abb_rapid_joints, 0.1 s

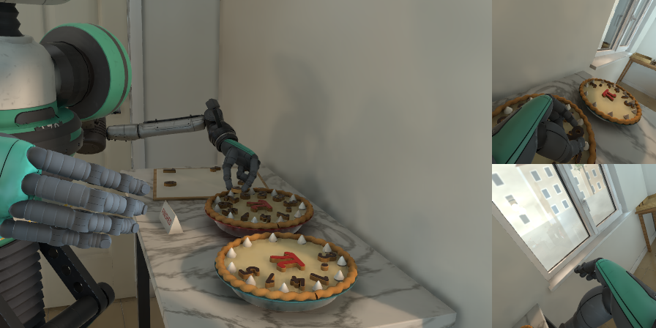R joints -10 43 41 134 -96 61 -124, 420 -284 327, 35 85 -39, 93 -35 7, 96, tips 15 -12 123, 21 106 124, 4 106 125, -13 107 122, -28 104 102. L joints -42 33 53 117 105 -69 -2, 293 396 109, 9 -76 -65, -99 -13 1, 9, tips 16 -31 124, 15 -66 125, 6 -44 64, -10 -42 57, -22 -42 52. Torso joints 308. Base. Camera 704 -654 473, -34 90 -27, 93 36 3
T_ROB_R: MoveAbsJ [-10.1,42.6,41.4,133.9,-95.7,61.2,-123.9], vmax, fine, tool0;
T_ROB_R: g_MoveTo 96.0;
T_ROB_R: Set_thumb [14.9,-12.0,123.1];
T_ROB_R: Set_index [21.1,105.6,124.2];
T_ROB_R: Set_middle [3.9,106.3,125.3];
T_ROB_R: Set_ring [-12.5,106.7,121.6];
T_ROB_R: Set_little [-28.1,104.4,102.2];
T_ROB_L: MoveAbsJ [-41.8,32.5,52.9,116.6,105.4,-69.5,-2.0], vmax, fine, tool0;
T_ROB_L: g_MoveTo 9.2;
T_ROB_L: Set_thumb [16.0,-30.8,124.1];
T_ROB_L: Set_index [15.5,-65.7,125.3];
T_ROB_L: Set_middle [6.4,-44.3,64.4];
T_ROB_L: Set_ring [-9.9,-42.5,57.4];
T_ROB_L: Set_little [-22.0,-41.6,52.2];
Set_torso [308.2];
Set_base [0.0,0.0,0.0];

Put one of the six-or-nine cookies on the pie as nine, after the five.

T_ROB_R: MoveAbsJ [-10.1,42.6,41.4,133.8,-95.7,61.2,-124.0], vmax, fine, tool0;
T_ROB_L: MoveAbsJ [-34.5,43.1,42.8,112.6,108.5,-74.3,-6.8], vmax, fine, tool0;
T_ROB_L: g_MoveTo 0.0;
T_ROB_L: Set_thumb [16.7,-38.4,122.0];
T_ROB_L: Set_index [16.4,-58.0,123.5];
T_ROB_L: Set_middle [6.4,-43.7,65.1];
T_ROB_L: Set_ring [-10.0,-42.4,58.0];
T_ROB_L: Set_little [-21.7,-41.7,52.2];
Set_base [0.0,-0.1,0.0];
